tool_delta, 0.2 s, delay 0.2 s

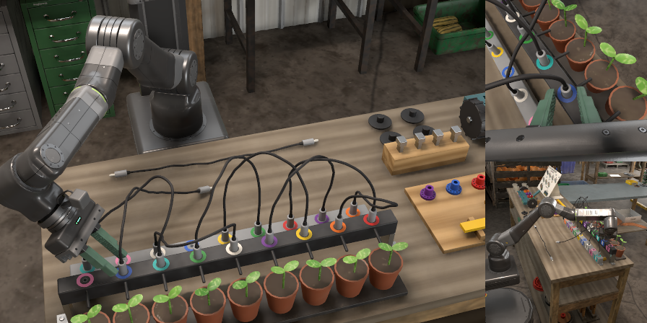R -245 924 733, 64 74 -18, -28 1 -96, 30. Base. Camera 1056, -1 68 73, 100 1 0

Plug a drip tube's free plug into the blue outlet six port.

R444500424496490533500 B500500500
